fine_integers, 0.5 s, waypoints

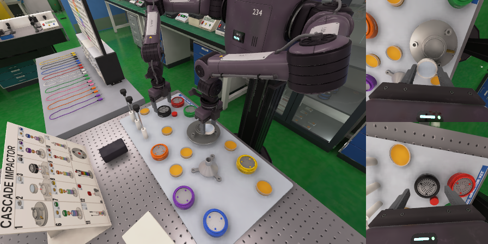R 438 -229 65, 0 0 -100, -97 -25 0, 91. L 377 72 101, 0 0 -100, -100 -10 0, 53. Base. Camera 728 465 652, -36 -62 -70, -82 56 -7
43842,-22946,6519,24826,-19236,-4,9100,37716,7175,10128,-23270,21059,-5,5348,0,0,0

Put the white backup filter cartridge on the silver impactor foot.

43822,-23012,6529,24832,-19244,9,9100,36551,2335,9293,-23210,21173,-21,4376,-5,-12,0
